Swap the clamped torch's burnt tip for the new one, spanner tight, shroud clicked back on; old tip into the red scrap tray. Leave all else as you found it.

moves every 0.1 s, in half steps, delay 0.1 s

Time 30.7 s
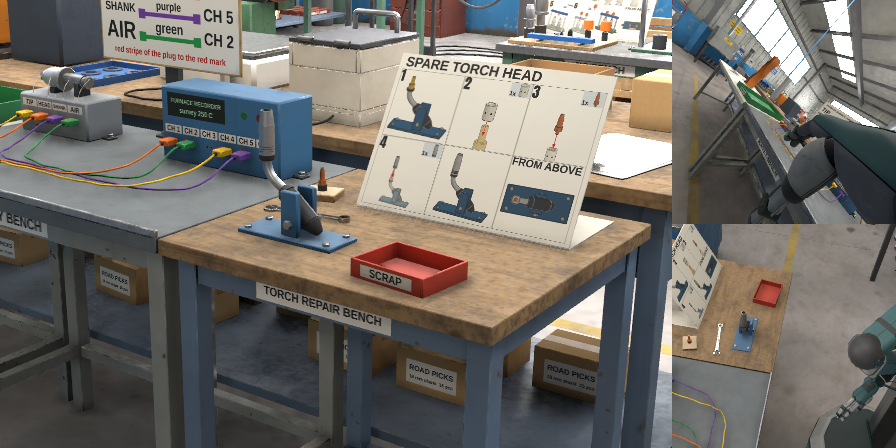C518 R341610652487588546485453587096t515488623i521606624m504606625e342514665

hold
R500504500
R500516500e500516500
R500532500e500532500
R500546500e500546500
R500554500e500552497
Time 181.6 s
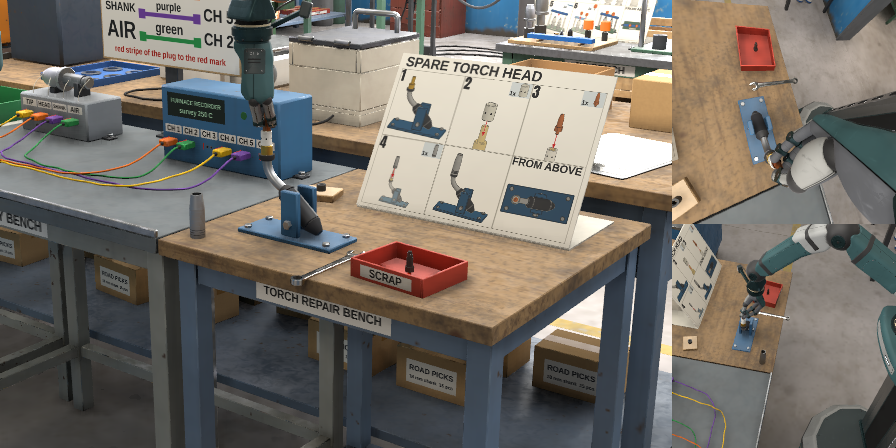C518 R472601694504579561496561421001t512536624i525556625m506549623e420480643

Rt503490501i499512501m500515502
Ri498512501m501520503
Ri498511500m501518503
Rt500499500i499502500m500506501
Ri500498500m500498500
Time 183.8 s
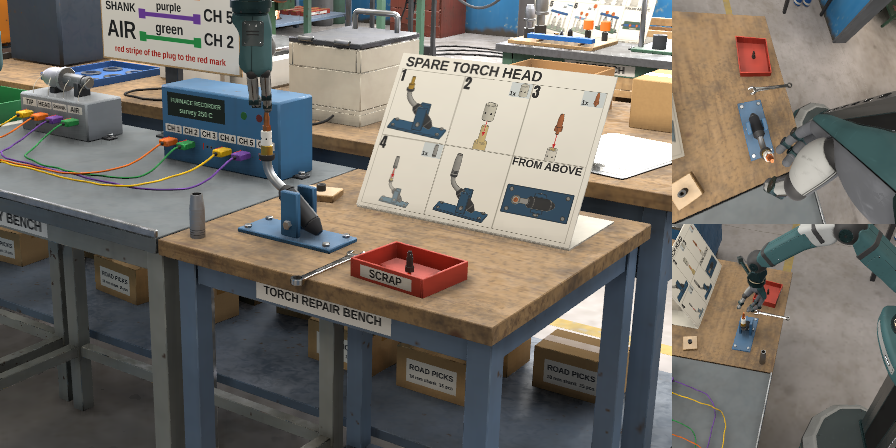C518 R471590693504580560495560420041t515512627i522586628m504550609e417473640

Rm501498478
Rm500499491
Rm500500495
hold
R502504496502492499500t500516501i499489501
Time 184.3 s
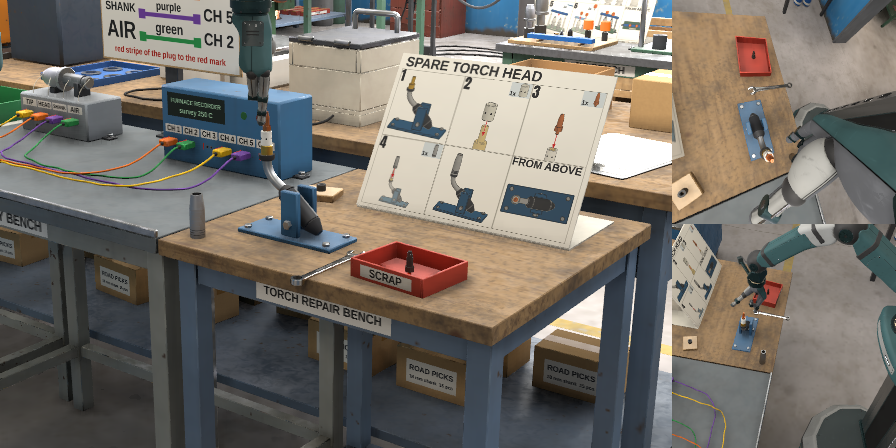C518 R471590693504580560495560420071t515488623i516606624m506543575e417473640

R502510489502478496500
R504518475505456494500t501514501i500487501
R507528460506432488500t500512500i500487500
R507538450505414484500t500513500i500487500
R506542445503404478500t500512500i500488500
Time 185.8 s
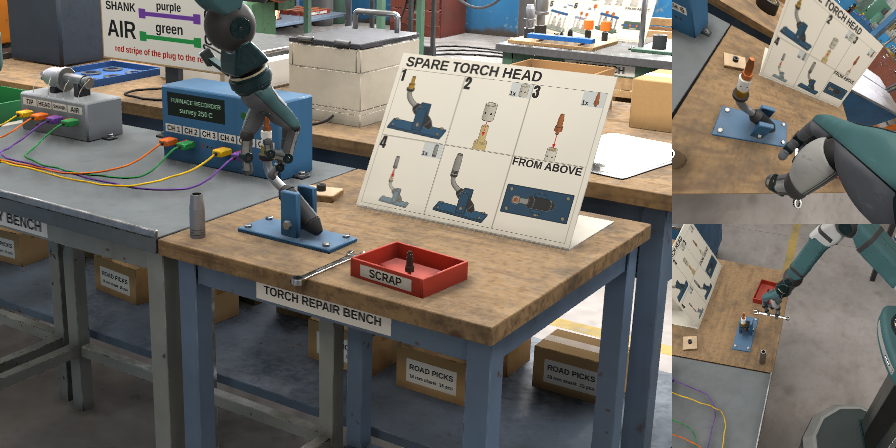C518 R472616659482597485582523553014t515526624i515568625m506543574e428479630

R491542452468408461500
R490544450464410459500
R490544447461412459500
R492546446457414457500
R492546446456416455500
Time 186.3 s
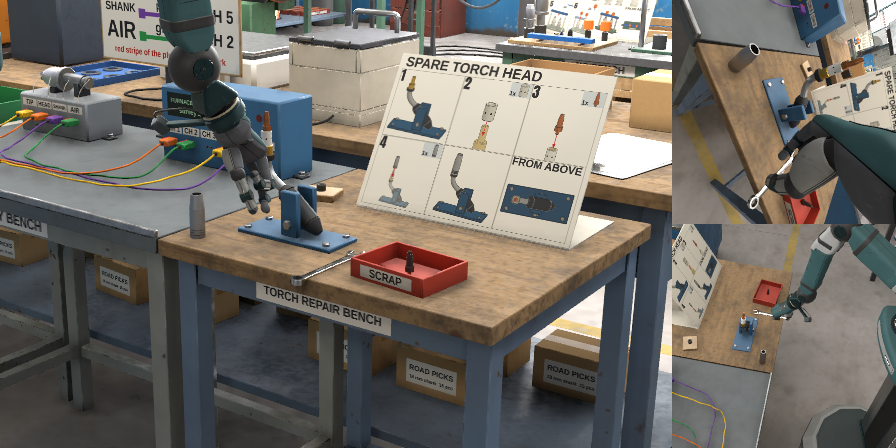C518 R472627645539584463528528592014t515526625i515567625m506543574e433488630

R492548443451418455500
R497548442448422454500
R503550445444426452500
R511552449440428450500
R519552453437432450500
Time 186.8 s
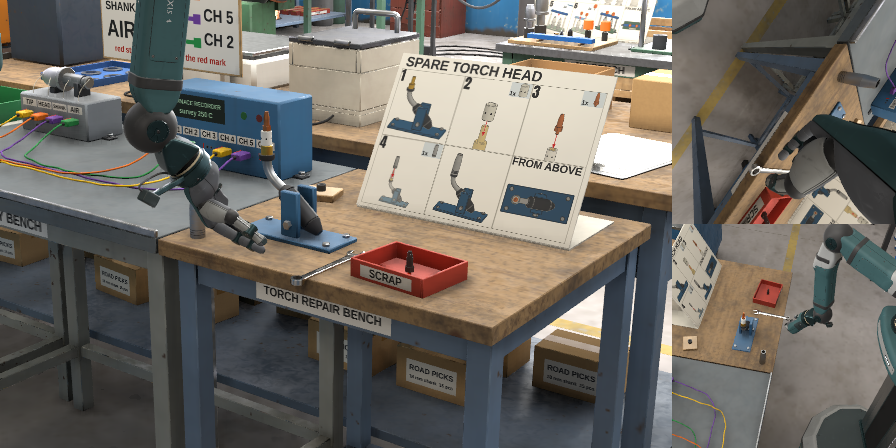C518 R473638632588542480485566573014t515527625i515567625m506543574e441509627

R525550461435436451500
R533548467433442455500
R534540475441454462500
R527528482457468473500
R516516491475482484500
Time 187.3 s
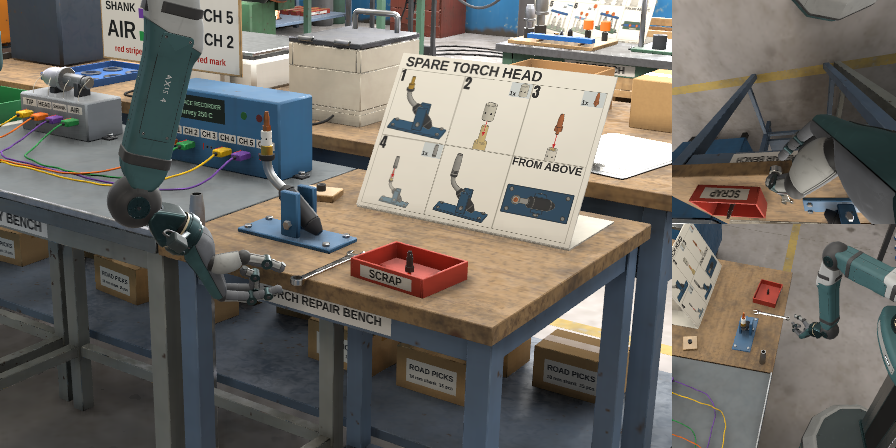C518 R480648626599504516493598520014t515527625i515567625m506543574e444531620

hold
hold
hold
R502500499500500500500
hold
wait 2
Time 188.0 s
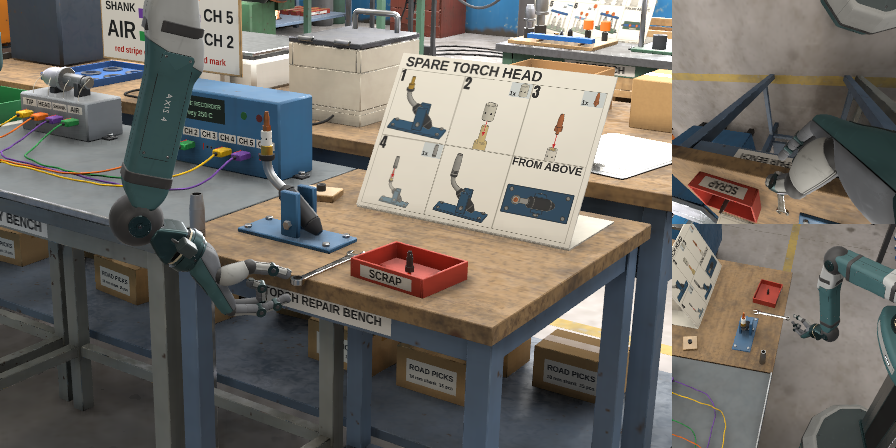C518 R481649625598501521497599512014t515527625i515567625m506543574e444532619

R506500511500498500500
R513500520500496500500
R517500530500496500500
R517502530500496500500
R511510522500496500500
R504518509
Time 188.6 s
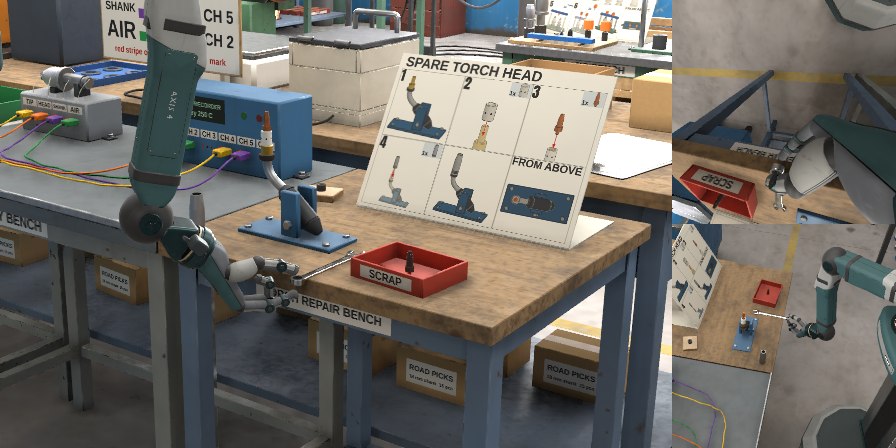C518 R485650631597500525497599512014t515527625i515567625m506543574e443533622

R500514503
R502506499
R511500492500502500500
R521500484500506500500
R527500482500506500500
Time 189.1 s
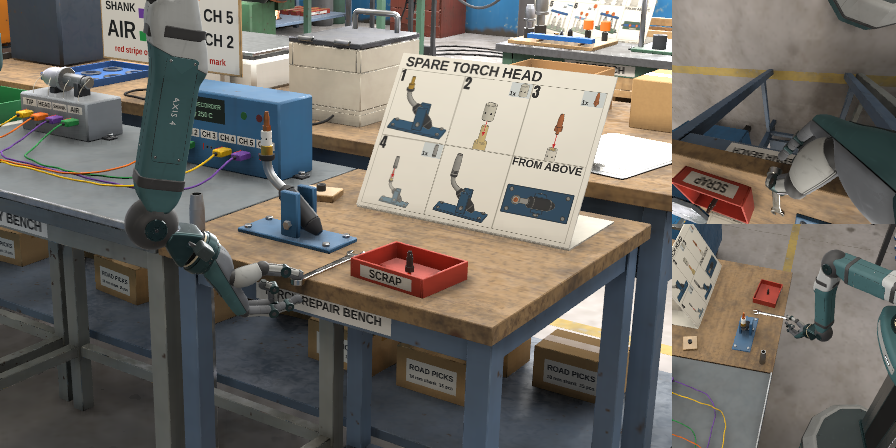C518 R487652630597500524497599512014t515526625i515567625m506543574e443534620

R527498482500506500500t500505500i500496500
R519494488t500501500
R508490494i500495500
R503488498i500495500
R503486498i500495500
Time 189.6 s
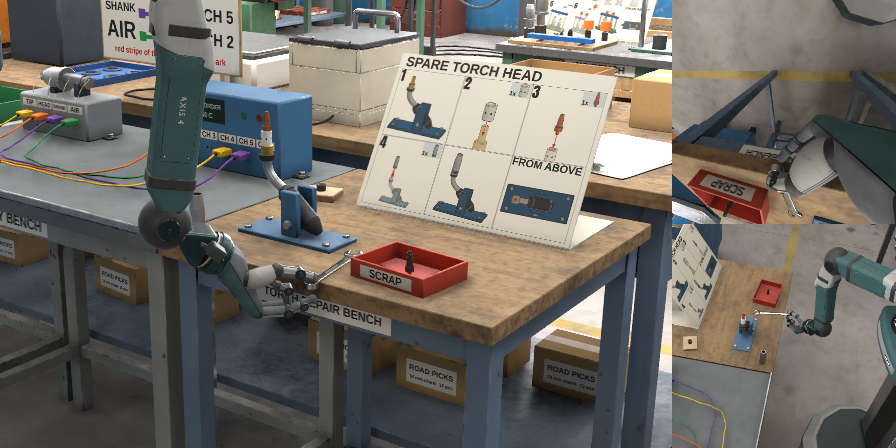C518 R491651627598500521497599512010t515528625i515563625m506543574e444533618

Ri500495500
Ri500495500
Ri500495500
R500500500i501494500
Rt500502500
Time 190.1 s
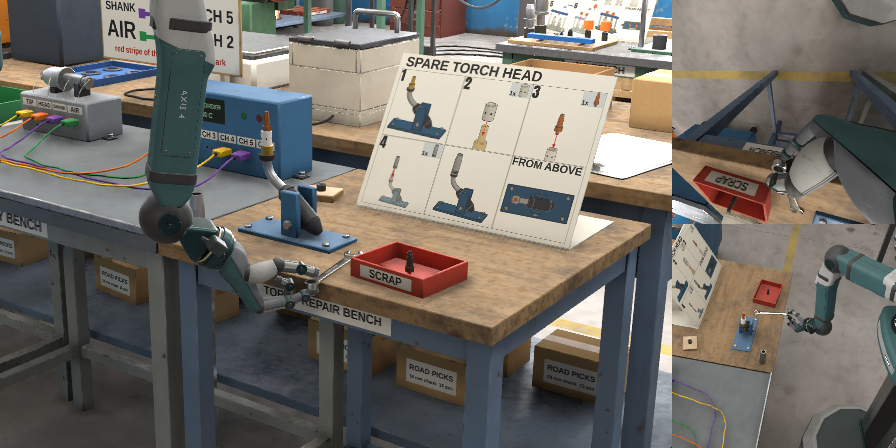C518 R492649627598500520497599512007t515527625i516556626m506543574e445531618

Rt501512497i502490496m500500499
Rt502523493i504480490m500500497
Rt504533486i506471482m500500497
Rt504531486i506473483m500500497
Rm500500497
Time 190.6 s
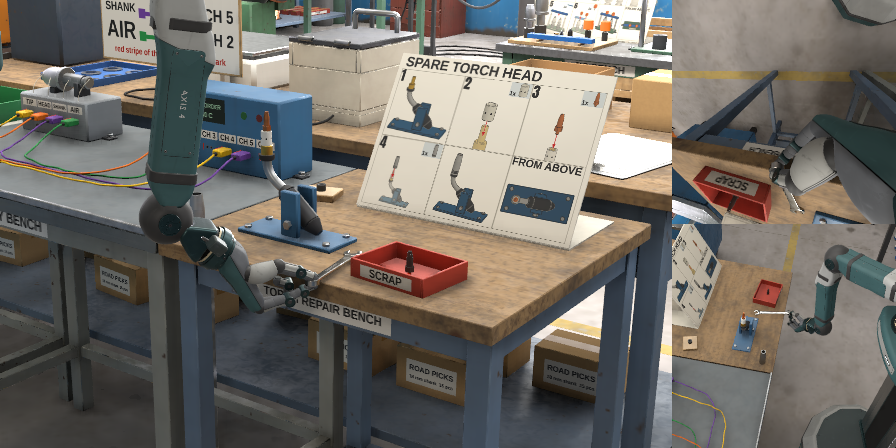C518 R492649627598500520497599512000t515537622i518547623m506543571e445531618

R500498500i506472482m500500497
R500494500t505527487i506472483m500500497
R500488500m500500497
R500478500
R500470500m500500497
